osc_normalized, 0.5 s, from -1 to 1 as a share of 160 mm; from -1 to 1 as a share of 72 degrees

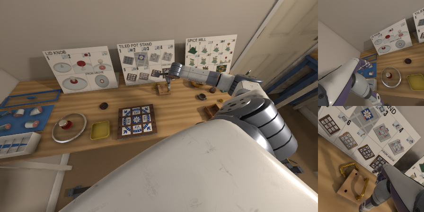R 544 -425 81, -1 -2 -100, 90 -44 0, 70, tips 15 -11 123, 15 105 124, 6 44 75, -10 40 66, -21 39 59. L 522 275 448, 0 0 -100, -100 0 0, 96, tips 15 12 123, 21 -106 124, 4 -106 125, -13 -107 122, -28 -104 102. Base. Head -35 57. Camera 107 -40 661, 44 -31 -84, -57 -82 0

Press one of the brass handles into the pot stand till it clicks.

[0.005, -0.002, -0.209, 0.006, -0.004, 0.000, -0.37, 0.000, 0.000, 0.000, 0.000, 0.000, 0.000, 0.000, 0.000, 0.000, 0.000, 0.000, 0.000, 0.000, 0.000, 0.000, 0.000, 0.000, 0.000, 0.000, 0.000, 0.000, -1.00, 0.000, 0.000, 0.000, 0.000, 0.000, 0.000, 0.000, 0.000, 0.000, 0.000, 0.000, 0.000, 0.000, 0.000, 0.000, 0.000, 0.000, 0.000, 0.000, 0.000]
